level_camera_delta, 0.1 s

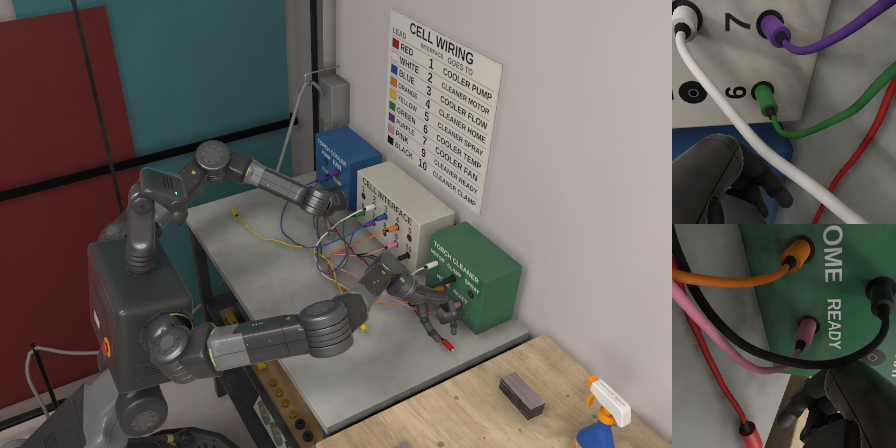R 266 1175 1164, 35 71 -62, 87 0 49, 19, tips 15 23 124, 15 70 126, 7 44 74, -10 40 66, -21 39 59. L -30 1173 1683, -35 71 61, -87 1 -50, 12, tips 15 -28 125, 16 -66 126, 6 -43 74, -10 -40 66, -21 -39 59. Base. Camera 1215, 0 59 81, 100 0 0

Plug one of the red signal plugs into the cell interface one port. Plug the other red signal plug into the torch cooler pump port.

R500500500500500500499t500499500i500500500m500500500r500500500l500500500 L500501500500500500499t500501500i500500500m500500500r500500499l501500499 B500500500
